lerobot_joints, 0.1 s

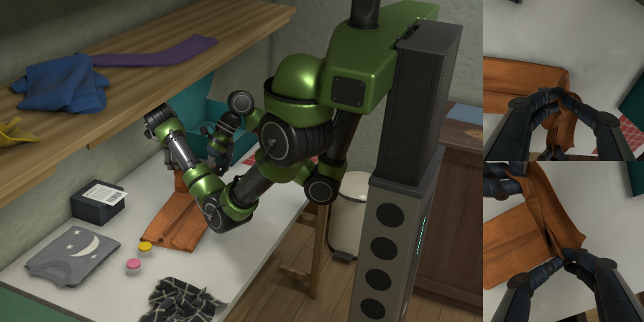R joints -11 4 132 31 -109 127, 455 -111 125, 16 -10 -98, -20 -98 7, 0, tips 0 -6 143, 12 7 145, -12 7 145. L joints -23 30 92 37 -89 141, 583 -87 125, -3 -14 -99, 27 -95 13, 0, tips 0 5 142, 12 -8 145, -12 -8 145. Torso joints 537. Base. Camera -301 1229 1040, 39 -78 -49, -89 -46 3
{"right_j1.pos": -11.3, "right_j2.pos": 4.2, "right_j3.pos": 132.3, "right_j4.pos": 31.2, "right_j5.pos": -109.4, "right_j6.pos": 126.8, "right_grip.pos": 0, "right_thumb_x.pos": 0.0, "right_thumb_y.pos": -6.3, "right_thumb_z.pos": 142.9, "right_index_x.pos": 11.5, "right_index_y.pos": 6.7, "right_index_z.pos": 144.8, "right_middle_x.pos": -11.5, "right_middle_y.pos": 7.1, "right_middle_z.pos": 145.0, "left_j1.pos": -23.1, "left_j2.pos": 29.5, "left_j3.pos": 92.1, "left_j4.pos": 37.1, "left_j5.pos": -89.3, "left_j6.pos": 140.9, "left_grip.pos": 0, "left_thumb_x.pos": 0.0, "left_thumb_y.pos": 5.2, "left_thumb_z.pos": 141.8, "left_index_x.pos": 11.5, "left_index_y.pos": -8.4, "left_index_z.pos": 144.9, "left_middle_x.pos": -11.5, "left_middle_y.pos": -7.8, "left_middle_z.pos": 144.7, "t1.pos": 536.8, "forward.pos": 0.0, "left.pos": 0.0, "turn_left.pos": 0.0}

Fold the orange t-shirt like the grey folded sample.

{"right_j1.pos": -11.9, "right_j2.pos": 4.4, "right_j3.pos": 132.3, "right_j4.pos": 30.5, "right_j5.pos": -109.5, "right_j6.pos": 127.0, "right_grip.pos": 0, "right_thumb_x.pos": 0.0, "right_thumb_y.pos": -1.5, "right_thumb_z.pos": 140.8, "right_index_x.pos": 11.5, "right_index_y.pos": 2.0, "right_index_z.pos": 142.8, "right_middle_x.pos": -11.5, "right_middle_y.pos": 2.3, "right_middle_z.pos": 143.0, "left_j1.pos": -22.8, "left_j2.pos": 29.3, "left_j3.pos": 92.3, "left_j4.pos": 37.4, "left_j5.pos": -89.4, "left_j6.pos": 140.8, "left_grip.pos": 0, "left_thumb_x.pos": 0.0, "left_thumb_y.pos": -8.9, "left_thumb_z.pos": 134.5, "left_index_x.pos": 11.5, "left_index_y.pos": 4.6, "left_index_z.pos": 139.0, "left_middle_x.pos": -11.5, "left_middle_y.pos": 4.9, "left_middle_z.pos": 139.0, "t1.pos": 536.8, "forward.pos": 0.2, "left.pos": 0.0, "turn_left.pos": 0.0}
